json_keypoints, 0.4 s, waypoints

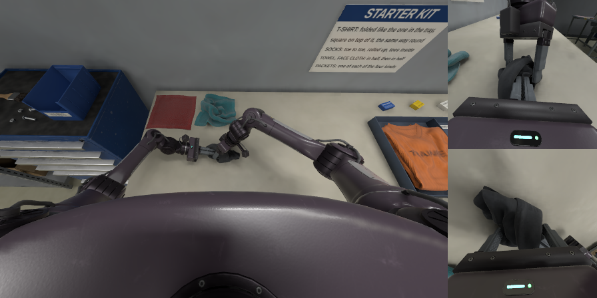R 449 13 29, 0 37 -93, -71 65 26, 86. L 444 59 34, 0 -94 -34, -100 0 -2, 4. Base. Head 0 63. Camera 119 1 715, 45 0 -89, 0 -100 0
{"right": {"points": [449.5, -30.9, 140.8, 486.8, -21.1, 15.4, 411.2, 47.6, 42.9]}, "left": {"points": [444.0, 171.7, 74.8, 432.1, 58.7, 34.1, 456.6, 58.6, 34.6]}, "base": [0.0, 0.0, 0.000], "head": [-0.001, 1.100]}

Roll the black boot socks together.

{"right": {"points": [449.6, -30.5, 140.7, 486.8, -20.8, 15.4, 411.2, 47.9, 42.9]}, "left": {"points": [444.1, 167.3, 73.9, 431.4, 54.3, 33.2, 457.8, 54.2, 33.8]}, "base": [0.0, -0.1, 0.000], "head": [0.001, 1.099]}
